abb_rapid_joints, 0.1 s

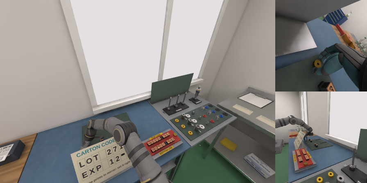R joints -5 65 25 61 15 64 -107, 495 259 26, 0 0 -100, -46 89 0, 32, tips 13 17 104, 18 62 105, 4 62 105. Torso joints 586. Base. Head -26 31. Camera 21 119 742, 77 -38 -52, -45 -90 0
MoveAbsJ [-5.4,65.4,25.3,60.9,15.0,63.8,-107.3], vmax, fine, tool0;
g_MoveTo 32.3;
Set_thumb [12.7,16.7,104.4];
Set_index [17.6,61.6,105.3];
Set_middle [3.5,61.7,105.2];
Set_torso [586.5];
Set_base [0.0,0.0,0.0];
Set_head [-26.4,31.3];

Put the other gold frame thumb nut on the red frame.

MoveAbsJ [-5.8,66.3,24.6,60.5,15.6,63.3,-108.0], vmax, fine, tool0;
g_MoveTo 27.0;
Set_thumb [12.7,23.7,103.3];
Set_index [17.6,57.5,104.3];
Set_middle [3.5,59.7,104.2];
Set_base [0.0,0.1,0.0];
